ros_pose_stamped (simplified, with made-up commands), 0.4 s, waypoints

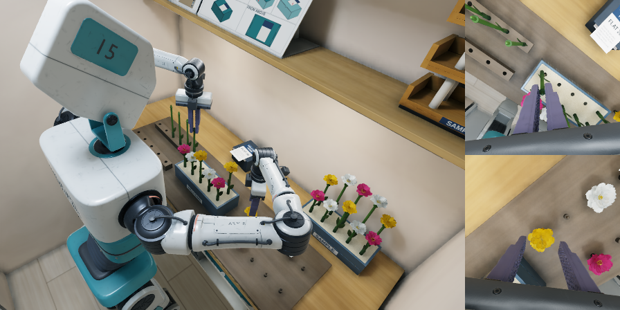R 449 -223 88, 0 0 -100, -74 -67 0, 58. L 438 123 248, 0 0 -100, 67 -74 0, 11. Base. Camera -105 -582 945, 55 49 -68, 72 -69 9
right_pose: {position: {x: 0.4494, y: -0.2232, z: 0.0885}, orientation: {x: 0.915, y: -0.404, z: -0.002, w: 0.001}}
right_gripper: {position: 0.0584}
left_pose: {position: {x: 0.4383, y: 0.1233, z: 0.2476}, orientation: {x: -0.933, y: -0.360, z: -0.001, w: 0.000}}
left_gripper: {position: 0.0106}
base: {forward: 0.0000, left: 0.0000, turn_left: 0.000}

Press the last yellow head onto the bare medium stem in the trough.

right_pose: {position: {x: 0.4501, y: -0.2237, z: 0.0845}, orientation: {x: 0.914, y: -0.405, z: 0.000, w: 0.000}}
left_pose: {position: {x: 0.4382, y: 0.1236, z: 0.2477}, orientation: {x: -0.933, y: -0.360, z: -0.001, w: 0.000}}
left_gripper: {position: 0.0070}
